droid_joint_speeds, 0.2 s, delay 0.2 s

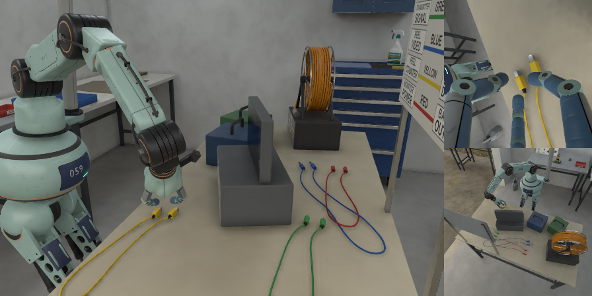R joints 29 58 65 23 86 25, 471 -171 71, -28 56 -78, 34 -70 -63, 32, tips 0 -24 146, 21 12 147, -21 12 147. Torso joints 297. Base. Camera 836 -908 493, -26 90 -34, 96 27 0

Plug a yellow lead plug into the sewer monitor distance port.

[0.00, -0.08, 0.13, 0.00, -0.06, -0.03, 0.77, 0.000, 0.000, 0.000, 0.000, 0.000, 0.000, 0.000, 0.000, 0.000, 0.000, 0.008, -0.005, 0.00]
